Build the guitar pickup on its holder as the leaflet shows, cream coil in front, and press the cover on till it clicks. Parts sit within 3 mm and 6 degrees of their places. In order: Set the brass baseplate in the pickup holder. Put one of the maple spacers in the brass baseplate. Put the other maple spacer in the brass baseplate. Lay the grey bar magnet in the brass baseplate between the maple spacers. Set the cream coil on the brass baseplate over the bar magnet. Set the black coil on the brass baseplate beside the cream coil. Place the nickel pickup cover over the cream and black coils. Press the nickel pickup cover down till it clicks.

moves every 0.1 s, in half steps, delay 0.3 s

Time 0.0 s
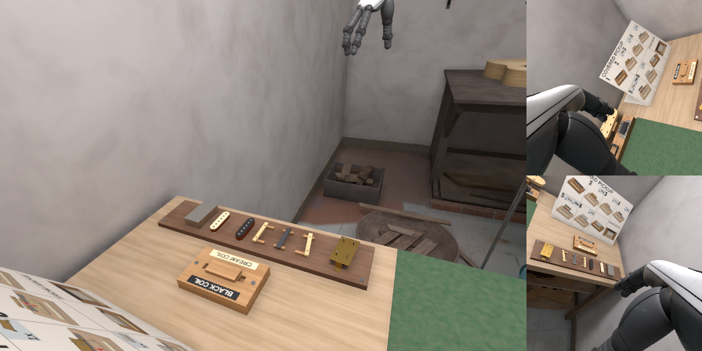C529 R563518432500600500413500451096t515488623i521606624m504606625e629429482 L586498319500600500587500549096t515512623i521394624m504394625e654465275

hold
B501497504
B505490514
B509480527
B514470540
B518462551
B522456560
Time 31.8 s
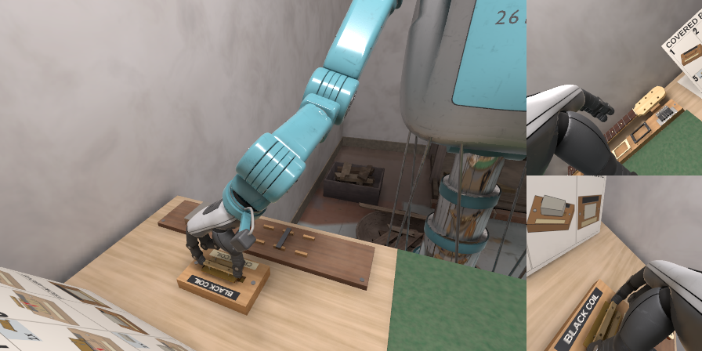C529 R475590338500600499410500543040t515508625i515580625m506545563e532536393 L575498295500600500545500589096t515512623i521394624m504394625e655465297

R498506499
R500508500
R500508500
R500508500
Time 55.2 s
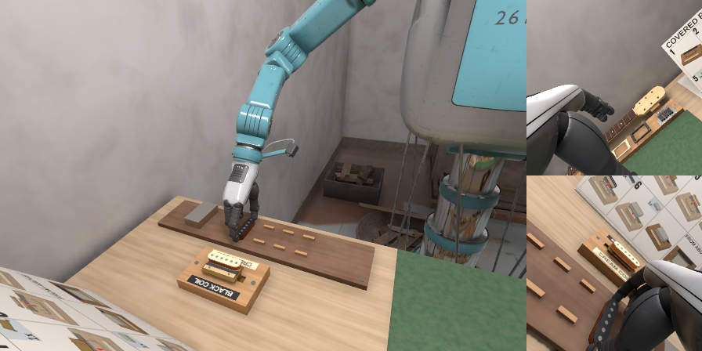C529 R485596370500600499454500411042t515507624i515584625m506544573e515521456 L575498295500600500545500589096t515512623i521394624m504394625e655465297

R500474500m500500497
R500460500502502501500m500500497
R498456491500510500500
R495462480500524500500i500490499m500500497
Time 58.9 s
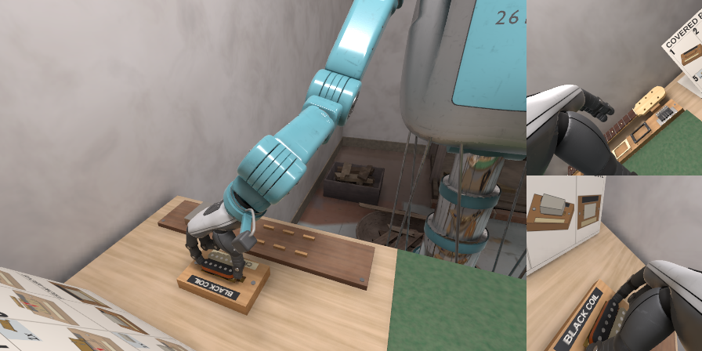C529 R475590338499600499410499543042t515507625i515583625m507545563e533537392 L575498295500600500545500589096t515512623i521394624m504394625e655465297

hold
R500502500
hold
R500502500
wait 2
R500504500t500506500i501495500
Rt500499500i500499500
R500504500i500501500
Rt500499500i500501500
Rt500498500i500502500
R500498500t500497500i500503500
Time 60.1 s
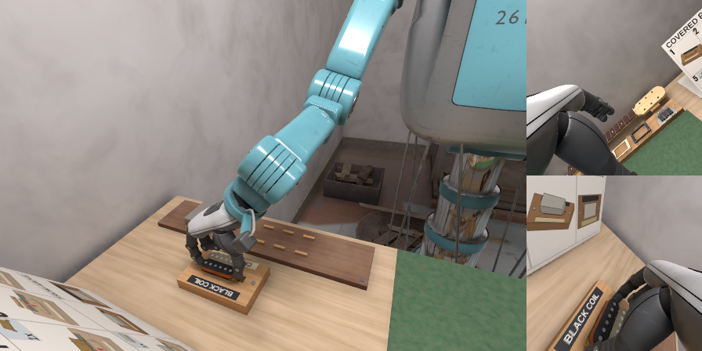C529 R475591338499600499410500543044t515506625i515584625m507545563e533537392 L575498295500600500545500589096t515512623i521394624m504394625e655465297

R500490500t500491500i500511500m500499504
R499480502t500493500m500499506
R495470511500492500500t500497500m500500506
R490468524502478499500m500500506
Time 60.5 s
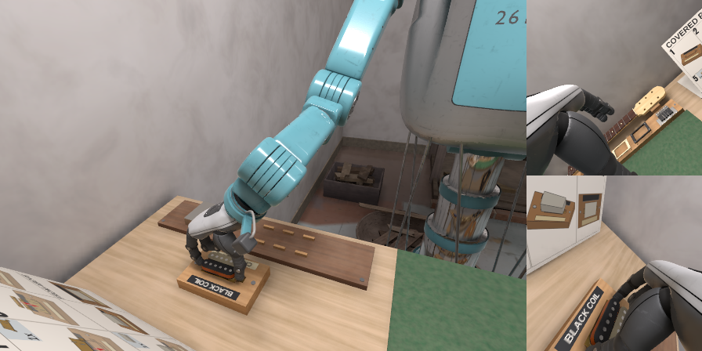C529 R475591338499600499410499543047t515504625i515586625m507545563e533537392 L575498295500600500545500589096t515512623i521394624m504394625e655465297

R483476543502460499500m500500505e474518584
R478488560500444500500m500499504e467516618
R473498572500432500500
R472502577501428498500m500500501
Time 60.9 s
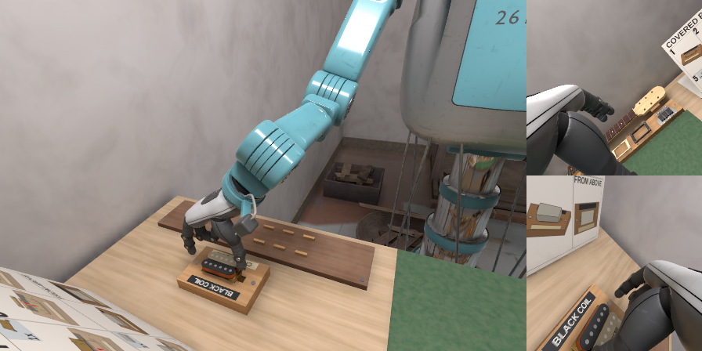C529 R474586340499600500407499536057t515498625i514596625m507544570e532538397 L575498295500600500545500589096t515512623i521394624m504394625e655465297

R472502577501426498500
R472502577499426498500
R470502577499426498500
R470502577501428498500
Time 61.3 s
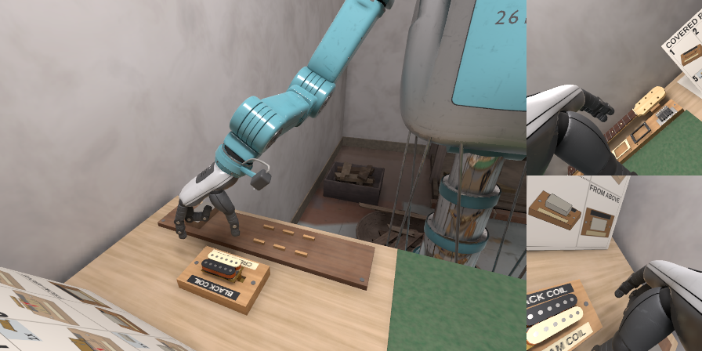C529 R469584357499600500401500484057t515498625i515596625m506543574e523538431 L575498295500600500545500589096t515512623i521394624m504394625e655465297

R472502575501430498500
R473506572499434498500
R475512558498446499500
R478520544498460499500
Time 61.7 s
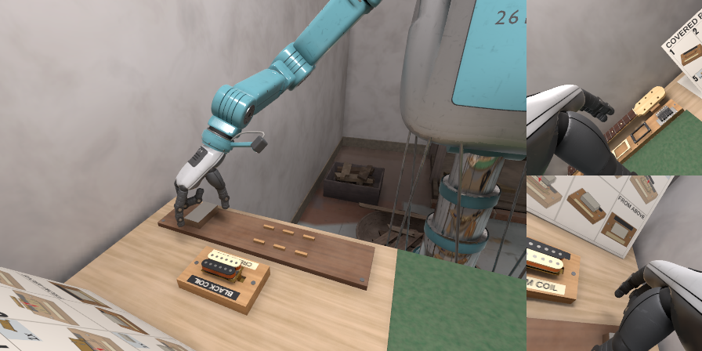C529 R464585371500600501420500441057t515498625i515596625m506543574e517527449 L575498295500600500545500589096t515512623i521394624m504394625e655465297

R487522526500478500500e484476498
R493518511500492500500
R499512502
hold
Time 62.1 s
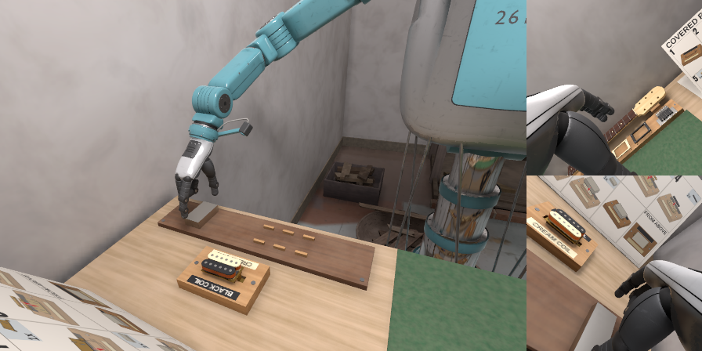C529 R459588384500600500451500413057t515498625i515596625m506543574e509510457 L575498295500600500545500589096t515512623i521394624m504394625e655465297

R500500500
hold
hold
hold
